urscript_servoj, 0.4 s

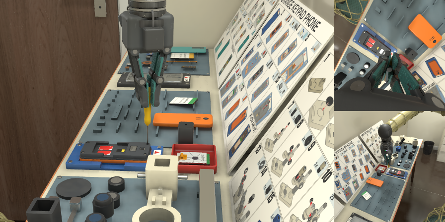R joints 97 44 76 117 -89 -80 -38, 639 -116 124, -2 0 -100, 93 35 -2, 6. Torso joints 678. Base. Camera 726 -852 404, -7 92 -39, 100 7 0
servoj([1.6885, 0.7632, 1.3327, 2.0431, -1.5479, -1.4028, -0.6671])
rq_move(241)
set_torso([0.678])
set_base([0.000, 0.000, 0.0000])

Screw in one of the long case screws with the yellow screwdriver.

servoj([1.6936, 0.7610, 1.3192, 2.0453, -1.5532, -1.3908, 0.1672])
rq_move(255)
set_base([0.000, 0.000, 0.0001])
